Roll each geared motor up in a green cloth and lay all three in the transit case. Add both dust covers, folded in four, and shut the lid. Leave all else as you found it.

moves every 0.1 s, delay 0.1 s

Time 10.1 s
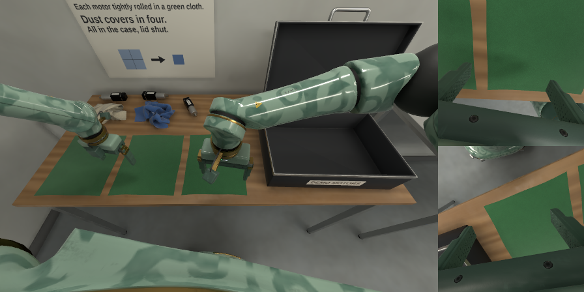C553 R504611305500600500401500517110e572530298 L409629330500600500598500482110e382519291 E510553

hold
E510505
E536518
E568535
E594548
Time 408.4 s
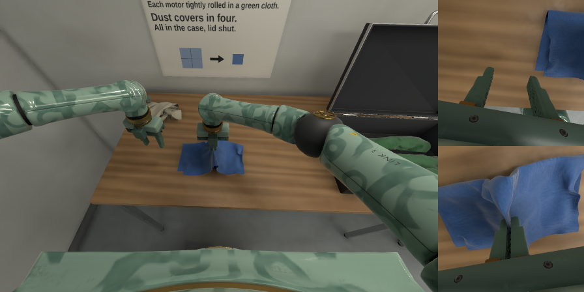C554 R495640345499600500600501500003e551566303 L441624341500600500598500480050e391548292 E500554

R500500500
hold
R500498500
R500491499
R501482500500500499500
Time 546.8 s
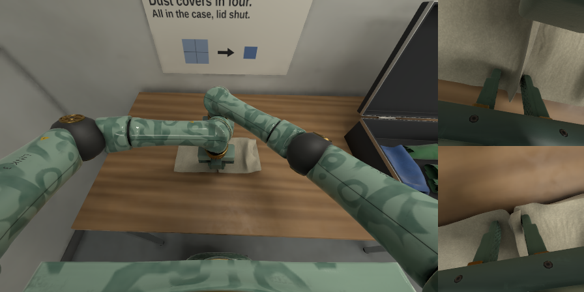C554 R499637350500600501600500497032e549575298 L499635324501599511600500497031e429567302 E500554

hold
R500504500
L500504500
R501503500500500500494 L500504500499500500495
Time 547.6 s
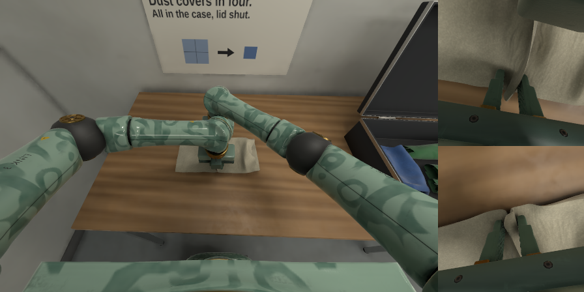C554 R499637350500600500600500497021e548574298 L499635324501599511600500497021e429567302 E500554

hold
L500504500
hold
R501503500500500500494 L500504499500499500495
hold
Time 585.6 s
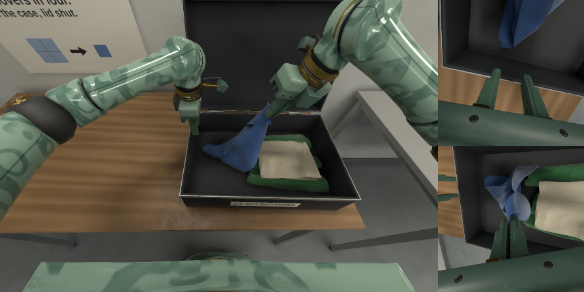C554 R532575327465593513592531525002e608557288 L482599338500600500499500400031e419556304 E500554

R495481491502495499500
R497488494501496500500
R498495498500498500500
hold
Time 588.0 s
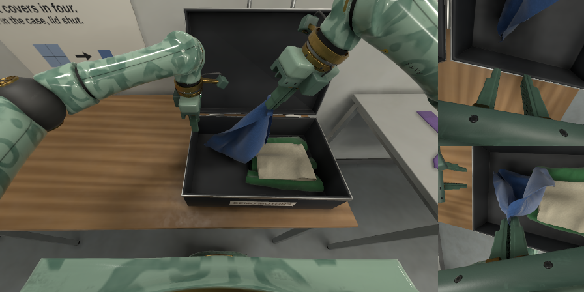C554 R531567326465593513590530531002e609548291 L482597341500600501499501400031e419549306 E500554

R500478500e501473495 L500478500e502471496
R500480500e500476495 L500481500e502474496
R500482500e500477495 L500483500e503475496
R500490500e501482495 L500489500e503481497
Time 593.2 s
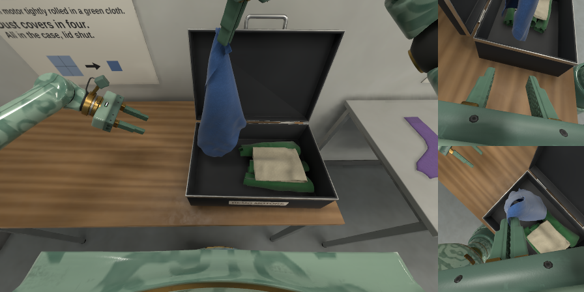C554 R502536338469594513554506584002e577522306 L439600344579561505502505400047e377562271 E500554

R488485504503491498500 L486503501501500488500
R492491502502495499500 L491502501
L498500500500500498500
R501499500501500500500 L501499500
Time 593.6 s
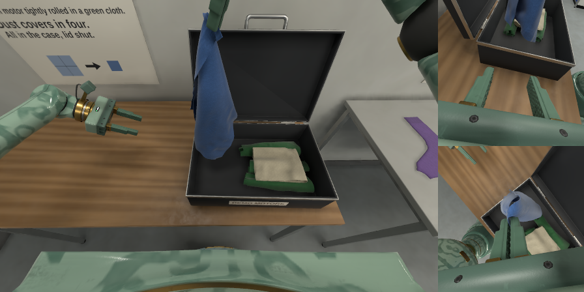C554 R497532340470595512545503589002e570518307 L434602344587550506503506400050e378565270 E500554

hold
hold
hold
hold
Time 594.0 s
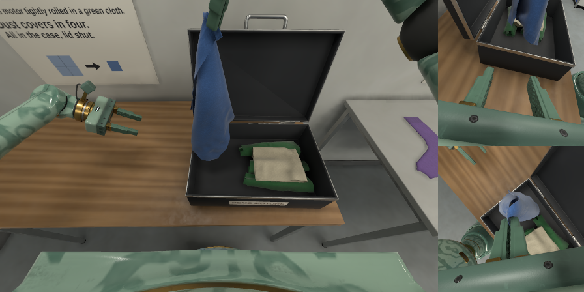C554 R497531340470594513545502589002e570518307 L434601344587550506503506400050e377565270 E500554

hold
R501499499500499500500
B500501500
B500505500
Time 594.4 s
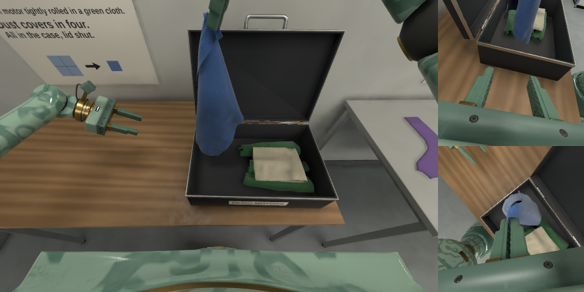C554 R498531340470595513545502589002e570518307 L434601344586550506503506400050e377565270 E500554

B500509500
B500514500
B500519501
B500523501
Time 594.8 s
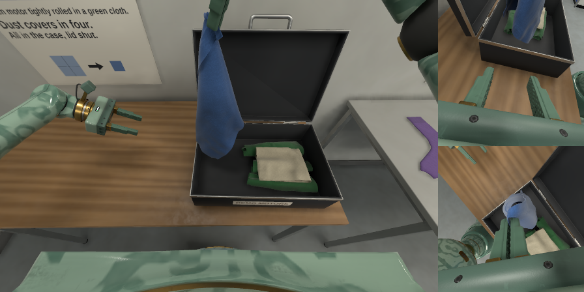C554 R498531340470594513545502590002e570518307 L434601344586550506503506400050e378565270 E500554

B500527501
B500531501
B500536501
B500540501
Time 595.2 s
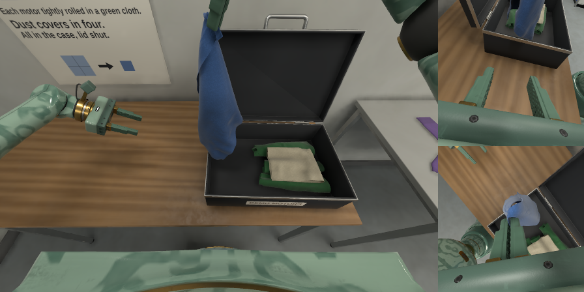C554 R498531340470594513545502590002e571518307 L434601344586550506503506400050e379565270 E500554

B500543501
B500545501
B500548501
B499551502
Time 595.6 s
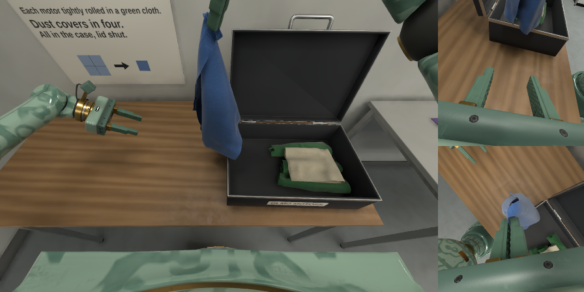C554 R498531340470594513545502590002e572518307 L434601344586550506503506400050e380565270 E500554

B499552502
R499500499 B500554502
B500556501
B500556501
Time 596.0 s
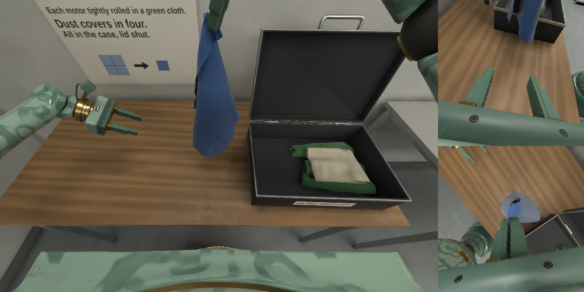C554 R498531340470595513545502589002e573518307 L434601344586550506503506400050e380565270 E500554

B500557502
L500499499 B500557502
B500556502
B500555502
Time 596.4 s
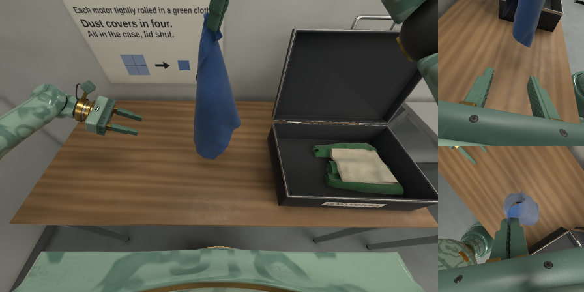C554 R498532340470595513545502589002e573518307 L435601344587550506503506400050e381565270 E500554

B499555501
B499552501
B500551502
B500548502
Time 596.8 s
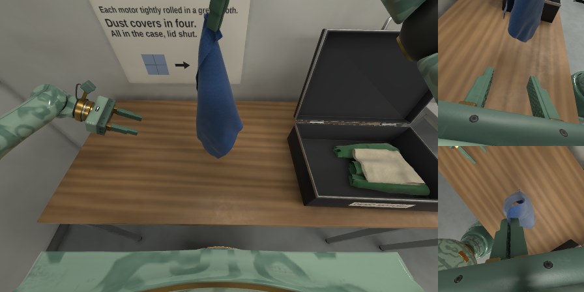C554 R498531340470595513545502589002e573518307 L434601344587550506503506400050e380565270 E500554

B500545501
B500543501
B500539501
B500535501
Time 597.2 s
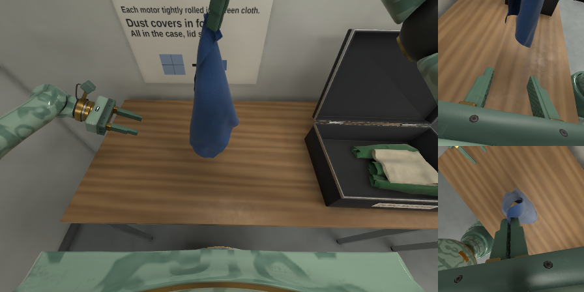C554 R498532340470595513545502589002e572518307 L434601344587550506503506400050e380565270 E500554

B500531501
B500528501
B500524501
B500519500
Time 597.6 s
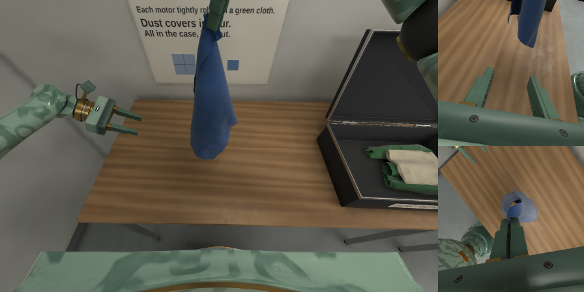C554 R498532340470595513545502589002e571518307 L434601344587550506503506400050e379565270 E500554

B500514500
B500509500
B500504500
hold
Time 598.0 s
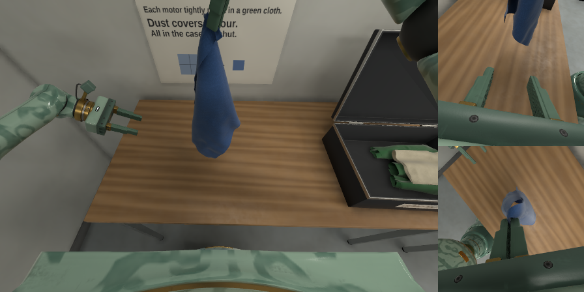C554 R498532340470595513545502589002e570518307 L435601344587550505503506400050e378565270 E500554

hold
hold
hold
hold
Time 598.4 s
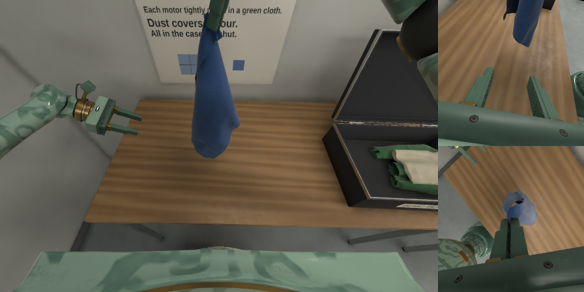C554 R498532340470595513545502589002e570518307 L434601344586550506503506400050e377565270 E500554

hold
hold
hold
hold
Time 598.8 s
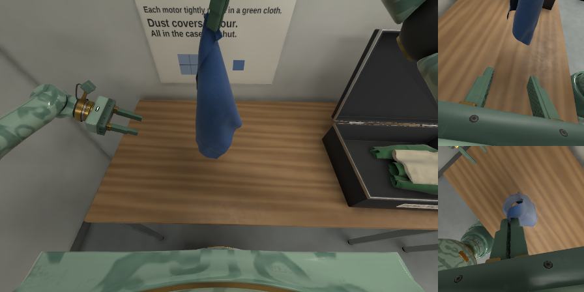C554 R498532340470595513545502589002e570518307 L434601344586550506503506400050e377565270 E500554

hold
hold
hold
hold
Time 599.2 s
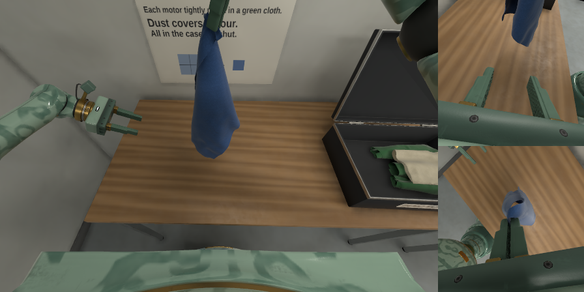C554 R498532340470595513545502589002e570518307 L434601344586550506503506400050e377565270 E500554

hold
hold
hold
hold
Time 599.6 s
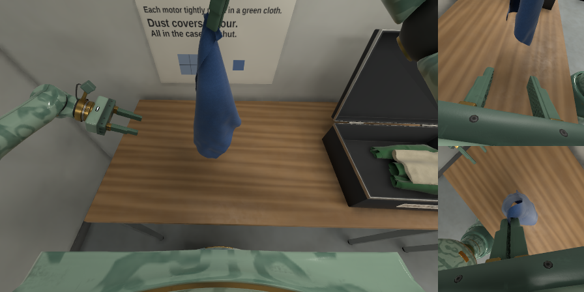C554 R498532340470595513545502589002e570518307 L434601344586550506503506400050e377565270 E500554

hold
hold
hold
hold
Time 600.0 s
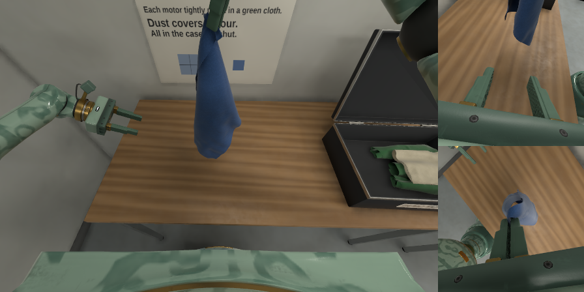C554 R498532340470595513545502589002e570518307 L434601344586550506503506400050e377565270 E500554

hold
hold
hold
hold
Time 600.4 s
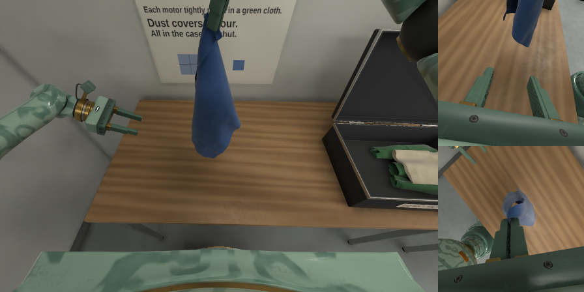C554 R498532340470595513545502590002e570518307 L434601344586550506503506400050e377565270 E500554

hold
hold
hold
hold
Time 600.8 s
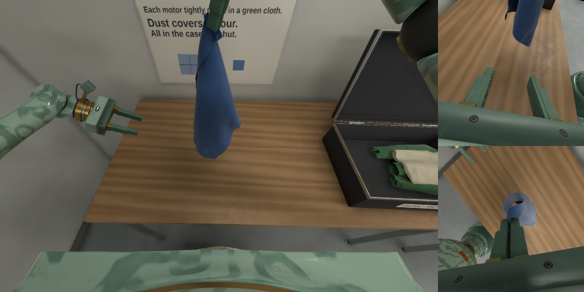C554 R498532340470595513545502589002e570518307 L434601344586550506503506400050e377565270 E500554

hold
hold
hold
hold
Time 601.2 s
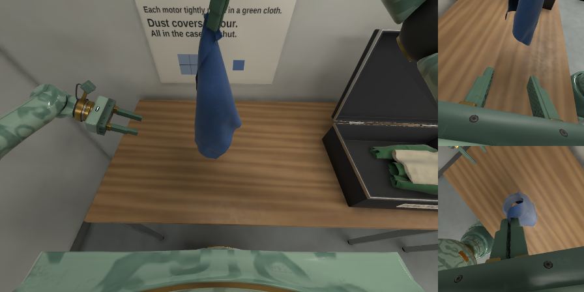C554 R498532340470595513545502589002e570518307 L434601344586550506503506400050e377565270 E500554

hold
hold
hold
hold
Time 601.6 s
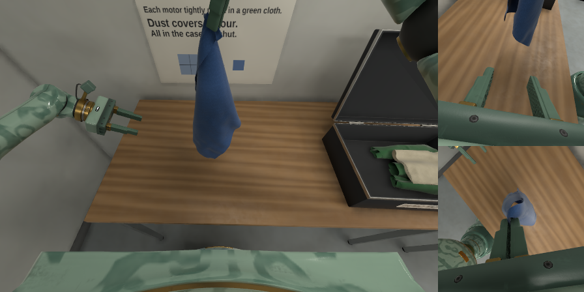C554 R498532340470595513545502589002e570518307 L434601344586550506503506400050e377565270 E500554

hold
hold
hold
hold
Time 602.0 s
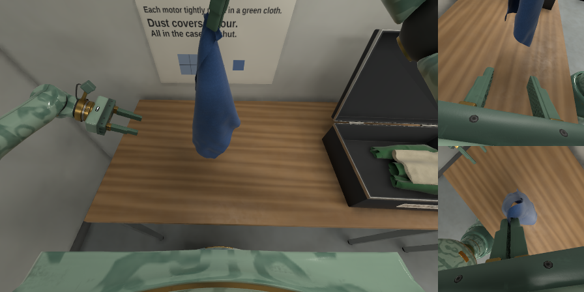C554 R498532340470595513545502589002e570518307 L434601344586550506503506400050e377565270 E500554

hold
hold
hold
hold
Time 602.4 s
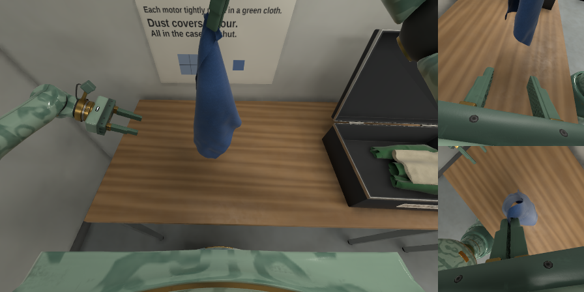C554 R498532340470595513545502589002e570518307 L434601344586550506503506400050e377565270 E500554

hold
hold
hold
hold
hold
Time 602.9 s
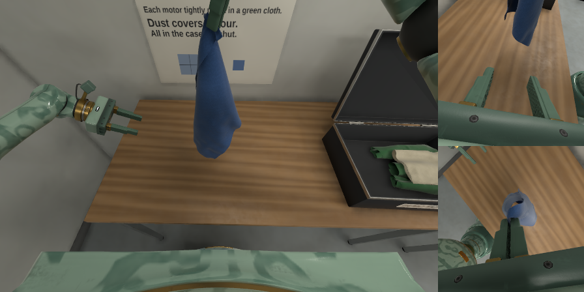C554 R498532340470595513545502589002e570518307 L434601344586550506503506400050e377565270 E500554

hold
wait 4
L510500503499501498497
L519501507499502495494
L524502510499502494500
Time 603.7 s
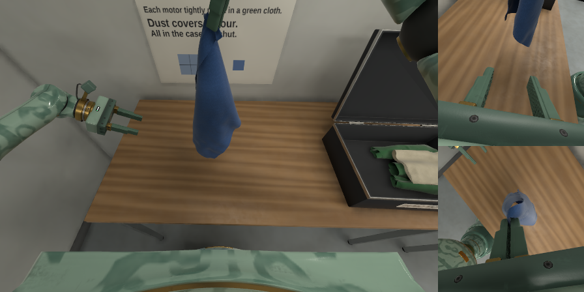C554 R498531340470595513545502589002e570518307 L436601345587549505502505400050e378566271 E500554

L523502509499502495491e518516513
L523502509499502495500e521518512
L523502508499501494500e521517513
L523501509499501494500e522515512
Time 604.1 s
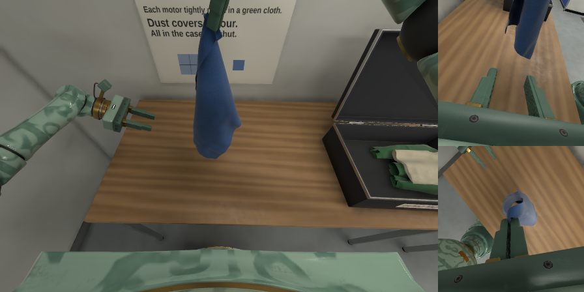C554 R498531340470595513545502589002e570518307 L446602349591542501499504400041e386572277 E500554

L523502509498502495495e524515512
L523501509498502495500e526514513
L523501509499502494497e526512512
L523501509499501494500e526509512
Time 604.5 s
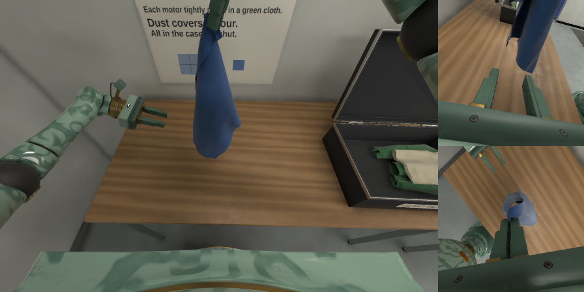C554 R498531340470595513545502589002e570518307 L455603353594534497497501400036e396578282 E500554

L522501508499501495500e525507511
L513500504e515505507
L505500501500500499500
hold
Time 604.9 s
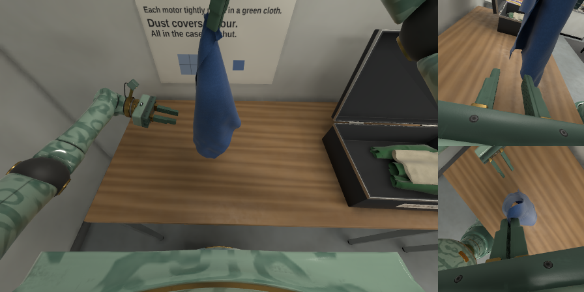C554 R497532340470595513545502589002e570518307 L463604356596527495495500400033e406582286 E500554

hold
hold
hold
hold
hold
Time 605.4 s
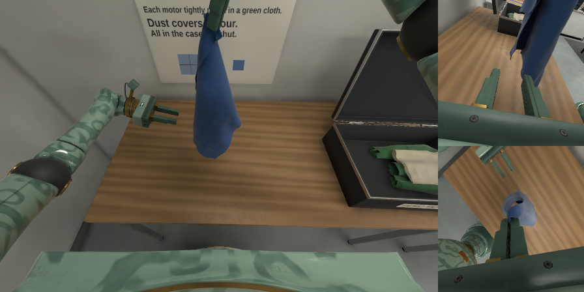C554 R498531340470595513545502589002e570518307 L464604356596527495495500400033e406582286 E500554

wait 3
L510502499500500500497
L520504499
L525505498
L525505498
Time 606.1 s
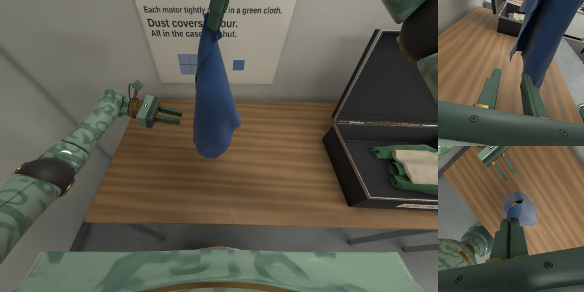C554 R498532340470595513545502589002e570518307 L468605356596527495495500400030e408583287 E500554

L524505498
L523505499
L519504499500500501497
L515503498
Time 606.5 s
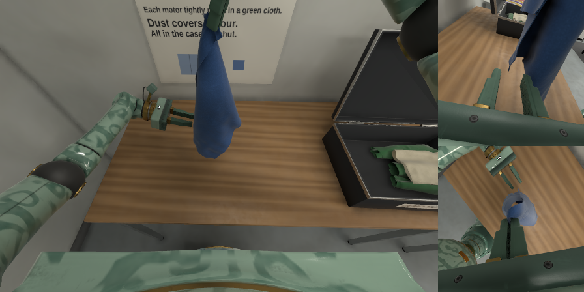C554 R498531340470595513545502589002e570518307 L478607356596527495495500400030e413586287 E500554

L512503499500500500500
L512503499
L512503499
L512503499
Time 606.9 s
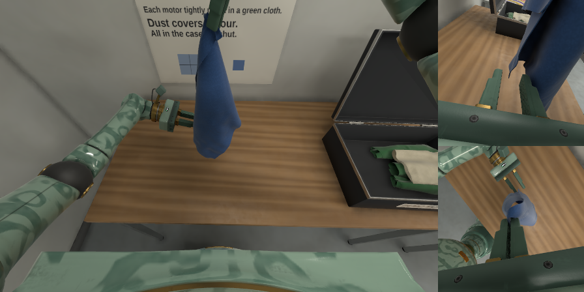C554 R498531340470595513545502589002e570518307 L484608355596527495495500400027e416587287 E500554

L512503499
L513503498
L512503499
L511502499
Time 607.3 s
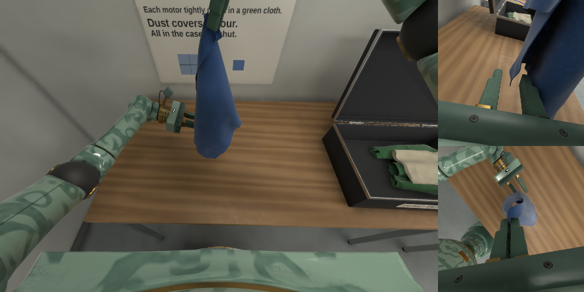C554 R498531340470595513545502589002e570518307 L489610355596527495495500400027e419588288 E500554

L507501499
hold
hold
hold
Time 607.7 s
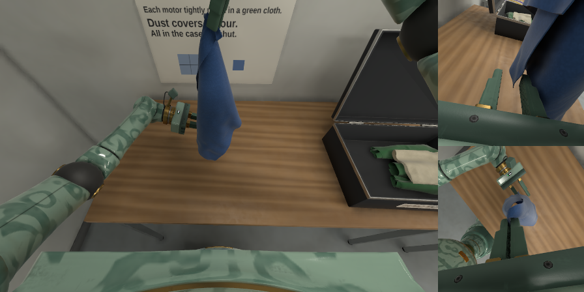C554 R498531340470595513545502589002e570518307 L493611355596527495495500400027e421588288 E500554

hold
hold
hold
hold
